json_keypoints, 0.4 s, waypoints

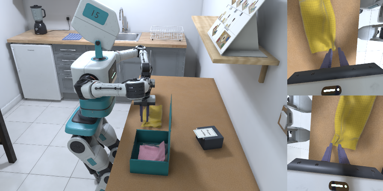R 347 -67 850, 0 0 -100, 100 8 0, 24. L 330 177 850, 0 0 -100, -100 -8 0, 24. Base. Camera 464 -1293 1673, -9 88 -47, 99 10 0
{"right": {"points": [346.9, -66.9, 970.4, 325.2, -68.7, 850.4, 368.7, -65.4, 850.4]}, "left": {"points": [330.0, 177.0, 970.3, 307.8, 174.9, 850.3, 352.1, 178.3, 850.3]}, "base": [0.0, 0.0, 0.000]}

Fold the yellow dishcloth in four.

{"right": {"points": [348.0, -57.7, 940.7, 324.0, -58.9, 820.8, 371.6, -56.9, 820.7]}, "left": {"points": [338.8, 165.9, 940.5, 314.1, 165.1, 820.6, 362.4, 167.0, 820.3]}}
